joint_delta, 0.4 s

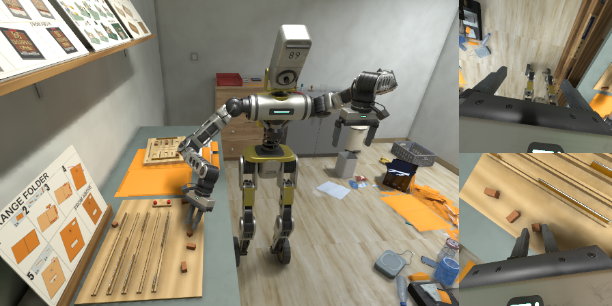R joints 24 50 -25 100 -153 88 66, 489 -417 903, 36 -35 -87, -70 -71 0, 27. L joints 131 30 -110 81 -56 97 -133, 464 155 1226, 0 0 -100, 0 -100 0, 110. Torso joints 465. Base. Camera 1208 -337 1603, -87 7 -48, 8 100 2

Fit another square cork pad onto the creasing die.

R500481487447482457494500 L500500500501500500500500
